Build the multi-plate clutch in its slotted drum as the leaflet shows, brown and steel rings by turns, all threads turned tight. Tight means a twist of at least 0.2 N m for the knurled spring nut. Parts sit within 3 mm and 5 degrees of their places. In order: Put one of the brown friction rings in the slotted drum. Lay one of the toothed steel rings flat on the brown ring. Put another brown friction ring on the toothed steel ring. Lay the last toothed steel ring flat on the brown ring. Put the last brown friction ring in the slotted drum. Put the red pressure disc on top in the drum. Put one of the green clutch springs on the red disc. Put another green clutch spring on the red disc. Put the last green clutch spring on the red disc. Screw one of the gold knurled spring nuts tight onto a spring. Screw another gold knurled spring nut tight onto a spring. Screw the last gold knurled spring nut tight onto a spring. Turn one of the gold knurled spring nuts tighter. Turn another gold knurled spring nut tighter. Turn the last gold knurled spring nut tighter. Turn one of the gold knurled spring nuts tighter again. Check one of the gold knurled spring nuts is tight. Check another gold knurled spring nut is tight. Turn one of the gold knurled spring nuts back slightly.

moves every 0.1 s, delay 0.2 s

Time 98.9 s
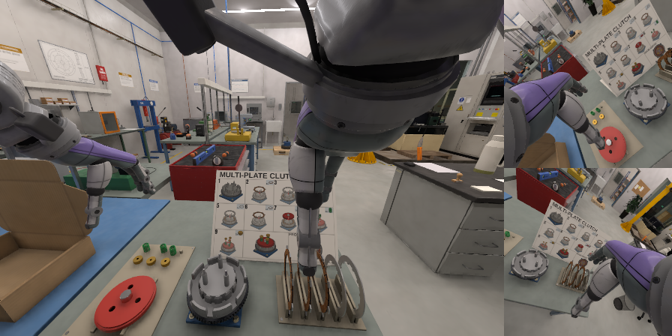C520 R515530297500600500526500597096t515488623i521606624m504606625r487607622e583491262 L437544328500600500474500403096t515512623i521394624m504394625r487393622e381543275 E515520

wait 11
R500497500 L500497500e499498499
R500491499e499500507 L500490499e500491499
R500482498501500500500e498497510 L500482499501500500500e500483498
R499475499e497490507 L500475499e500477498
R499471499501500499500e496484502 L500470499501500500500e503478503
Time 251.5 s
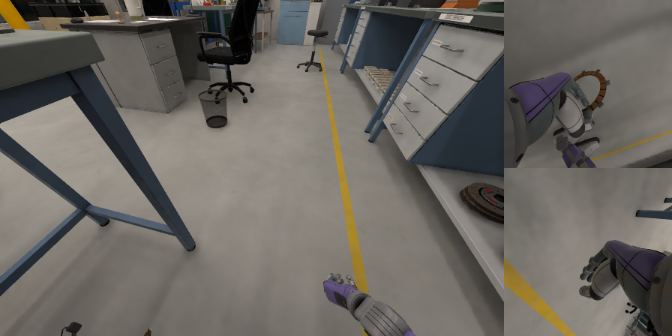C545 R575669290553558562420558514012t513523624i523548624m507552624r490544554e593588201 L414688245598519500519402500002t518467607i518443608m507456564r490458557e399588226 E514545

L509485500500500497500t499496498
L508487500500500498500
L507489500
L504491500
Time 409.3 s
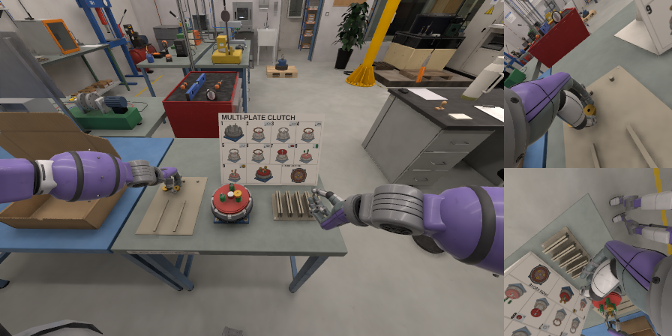C545 R546606328463533587497593464014t514523624i524550625m507552625r490543556e617542254 L419641367500600500498500400022t515472625i524435625m506435625r490460566e389547292 E514545

Lt501484496i499504498m500504498r500500497
Li499506498r500500497
L500498500i499508498m500507497r500500497
L500495500r500500497
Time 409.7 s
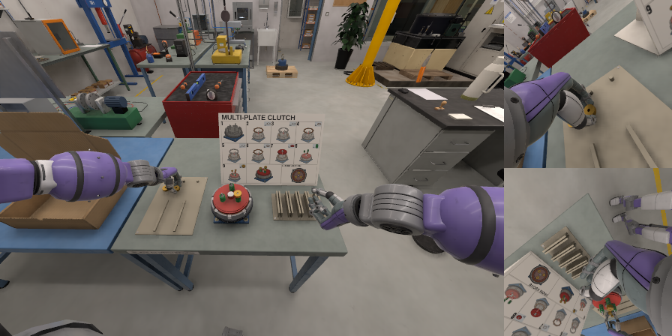C545 R546606328463533587497593464014t514523624i524550625m507552625r490543556e617542254 L419641367500600500498500400020t515470624i524435625m506435625r490460564e389547292 E514545

L501488500r500500497
L503481499500499500500r500499497
L508473498500496500500
L515469496500493500500r500499498
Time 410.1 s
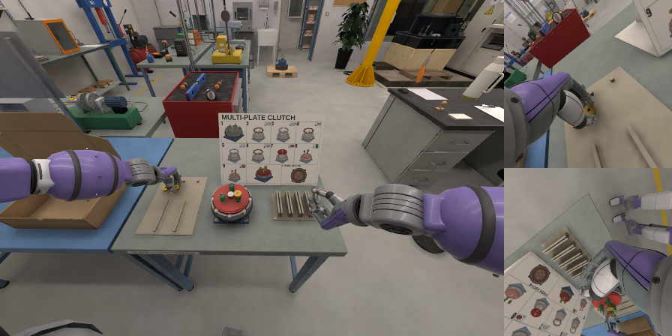C545 R546606328463533587497593464014t514523624i524550625m507552625r490543556e617542254 L420639367500600499498499400019t516470624i524436625m506436625r490460560e388546291 E514545

L525466495500490500500
L533467493500487501500r500499498
L539467492500485500500e508495513
L542468491500484500500e513493520
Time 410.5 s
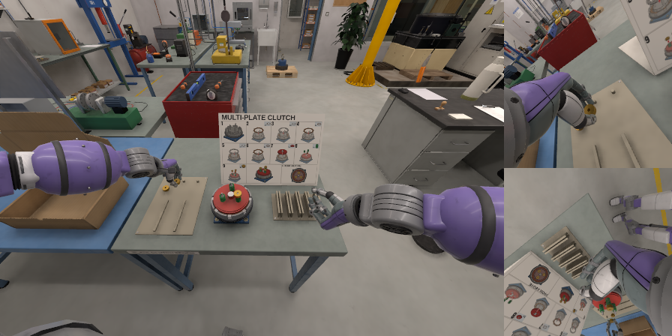C545 R546606328463532587497593464014t514523624i524550625m507552625r490543556e617542254 L425627366500600500507500400019t516470624i524436625m506436625r490459557e386542289 E514545

L543471491499484500500e518497525
L545477490499485500500e524501529
L548485489499485500500e530503533
L552491489500485501500
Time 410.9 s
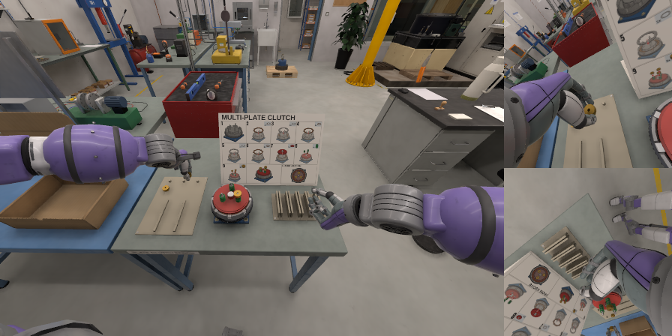C545 R546606328463533587497593464014t514523624i524550625m507552625r490543556e617542254 L442614362500600500529500404019t516470624i524436625m506436625r490458556e391540296 E514545

L553498488500485501500
L553500488500486500500
L549502489500487500500e548509528
L540503491499490500500
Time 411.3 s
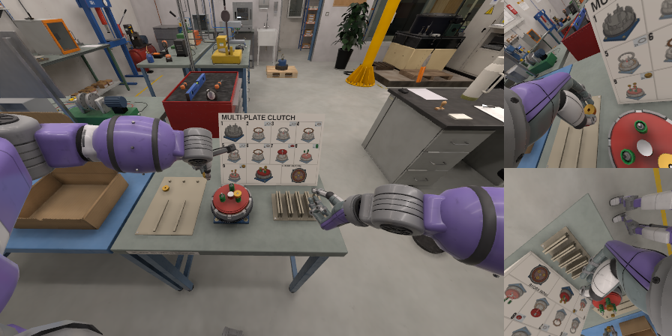C545 R546606328463533587497593464014t514523624i524550625m507552625r490543556e617542254 L462609357500600500548500413019t516470624i524436625m506436625r490458556e405543309 E514545

L529503494500493500500
L516504496500496500500
L507503498500498500500
hold
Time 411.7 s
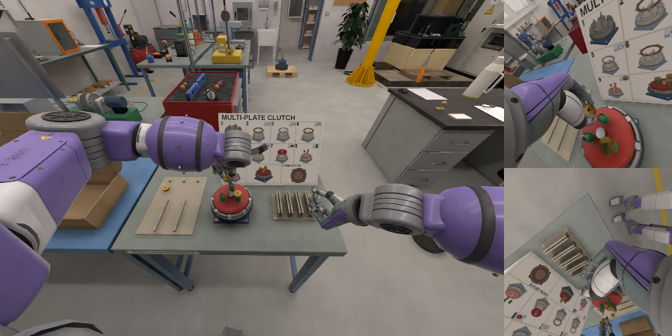C545 R546606328463533587497593464014t514523624i524550625m507552625r490543556e617542254 L479611353500600500561500421019t516470624i524436625m506436625r490458556e422547318 E514545

hold
hold
L501500500
hold
hold
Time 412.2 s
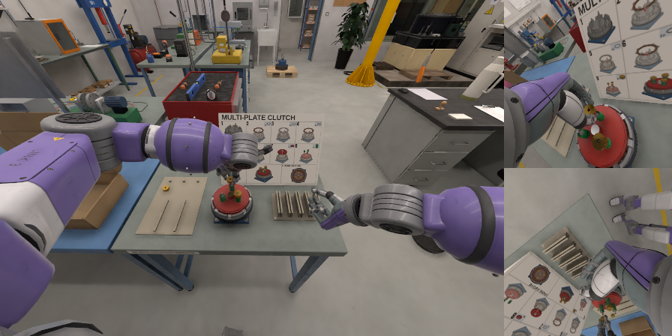C545 R546606328463533587497593464014t514523624i524550625m507552625r490543556e617542254 L481611353500600500563500422019t516470624i524436625m506436625r490458556e424548319 E514545

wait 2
L500501500
L500503499
L500504499
L500505499
L500505500500499500500
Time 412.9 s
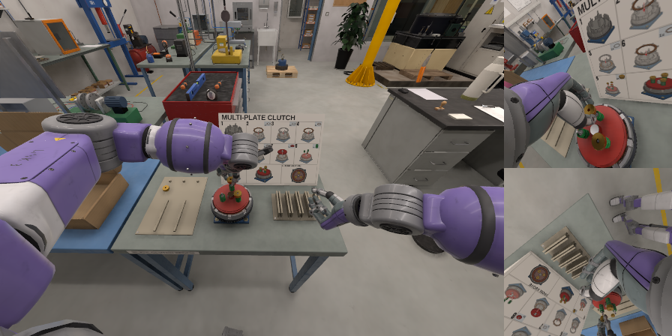C545 R546606328463533587497593464014t514523624i524550625m507552625r490543556e617542254 L481612353500600500563500422019t516470624i524436625m506436625r490458556e425548319 E514545

L500505500
L500504500
L500503500
L500502500
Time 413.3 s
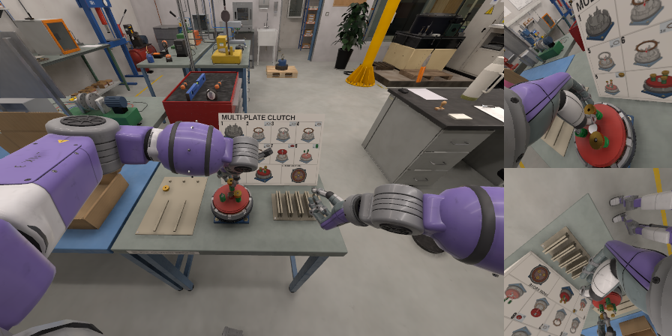C545 R546606328463533587497593464014t514523624i524550625m507552625r490543556e617542254 L481614353500600500563500422019t516470624i524436625m506436625r490458556e425549319 E514545

hold
hold
L499500500500522500500t500485496i499508498m500507498r500499500
L499500500500544500500t500482494i499510497m499509497e465485488
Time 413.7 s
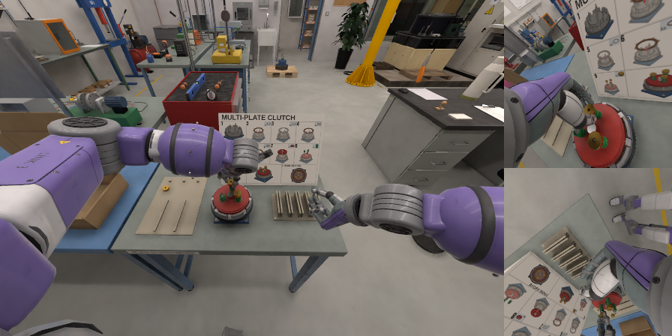C545 R546606328463533587497593464014t514523624i524550625m507552625r490543556e617542254 L481615353500600500563500422019t516470624i524436625m506436625r490458556e425550319 E514545

L499500499500555500500
L500500499500557500500
L500500500500558500500e461485476
L500500500499556499500
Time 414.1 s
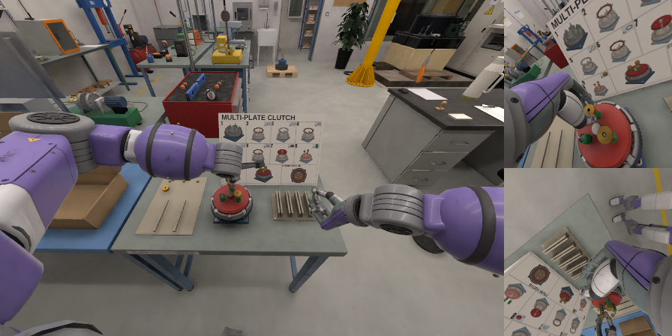C545 R546606328463533587497593464014t514523624i524550625m507552625r490543556e617542254 L481615353499600500520500402018t516469624i524437625m505436625r490457556e414545315 E514545

L500500499499549499500e481483487
L500500499500542499500e491481495
L500500499500537499500
L500500500500534499500
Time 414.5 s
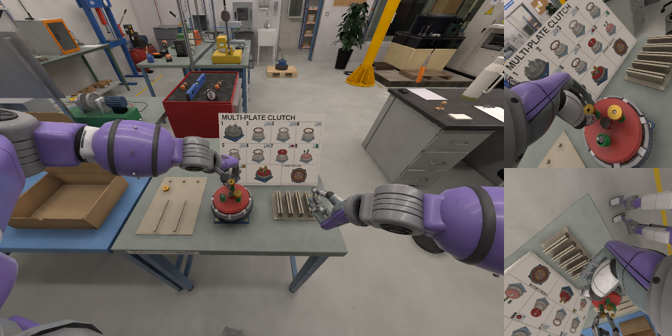C545 R546606328463533587497593464014t514523624i524550625m507552625r490543556e617542254 L481615352499600499446499416018t515469624i525437625m505436625r490457556e402539307 E514545

L500500500500529499500
L500500501500528500500e505501503
L501500501500528500500
L501500500500532500500
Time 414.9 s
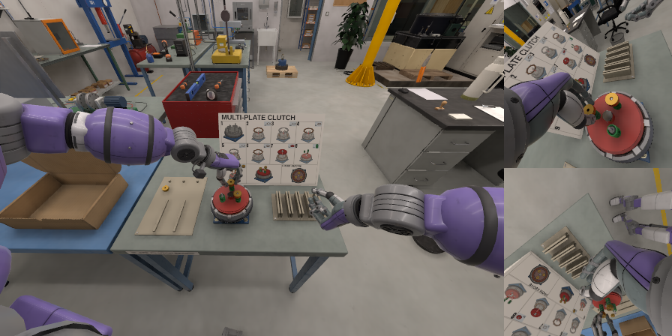C545 R546606328463533587497593464014t514523624i524550625m507552625r490543556e617542254 L481615352500600500413500451018t514469624i525437625m505436625r490457556e403532308 E514545

L501500500499537500500
L501500500499541500500
L501500499500548500500
L501500499500553500500e538511522
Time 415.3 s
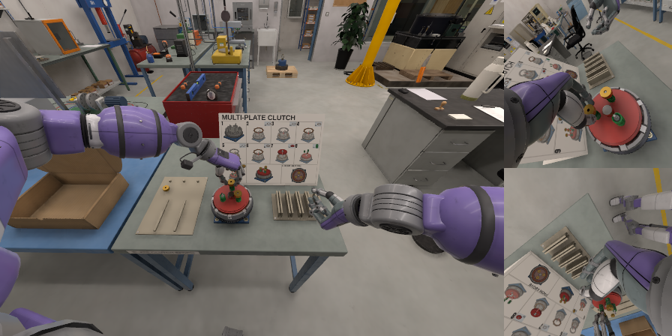C545 R546606328463533587497593464014t514523624i524550625m507552625r490543556e617542254 L481615353499600500400499493018t515469624i525437625m505437625r490457556e406538310 E514545

L501500499499555500500
L502499499499556500500
L502499499500557501500e554503519
L501500498500556501500
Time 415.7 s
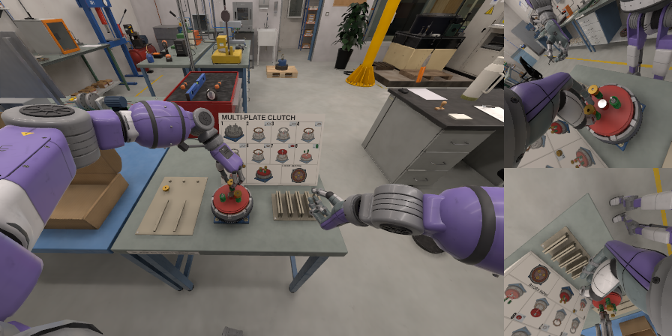C545 R546606328463533587497593464014t514523624i524550625m507552625r490543556e617542254 L481615353500600500420500560018t515470624i525438625m505437625r490457556e419544317 E514545

L501499498500556501500e548498511
L501499498500557501500
L501499499500557502500
L501499499500551502500e524492503
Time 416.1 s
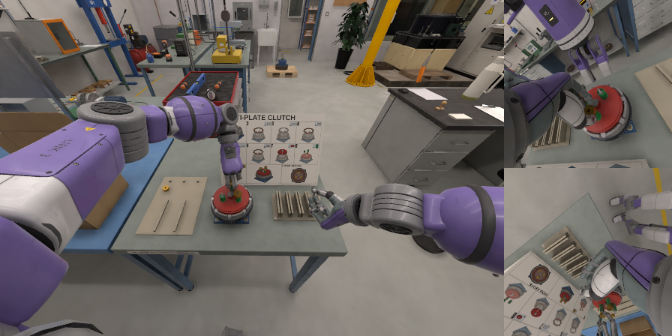C545 R546606328463533587497593464014t514523624i524550625m507552625r490543556e617542254 L481615353501600500487500599018t516471624i524438625m505438624r490457556e439545323 E514545

L501499498500532502500
hold
L500499499500503501500
Lt499480494m501506498
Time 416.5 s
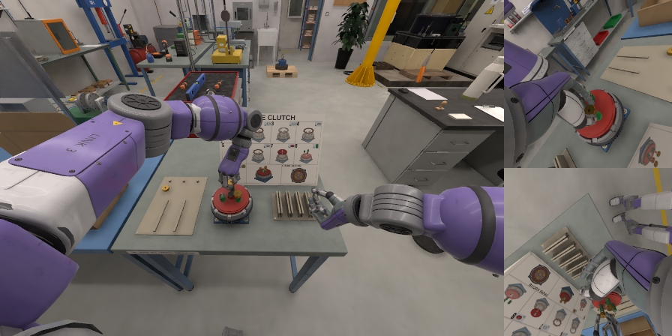C545 R546606328463533587497593464014t514523624i524550625m507552625r490543556e617542254 L481615353501600500551500586018t516471624i525438625m505438624r490457556e449542325 E514545

hold
Lt499486496i498506498m500504498
Lt500496499i499502499m499502499
L499500499500494501500t500501500i500499500m499500500
